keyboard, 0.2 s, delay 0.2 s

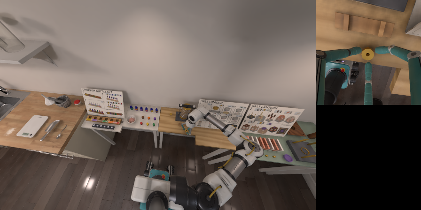R 277 994 382, 0 100 0, 89 0 -46, 34, tips 0 -23 199, 20 11 199, -20 12 199. Base. Camera 1876, 0 82 57, 100 1 0

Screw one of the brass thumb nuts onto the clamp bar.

> x11 thumb 0 -4 2 index 5 4 3 middle -5 3 3
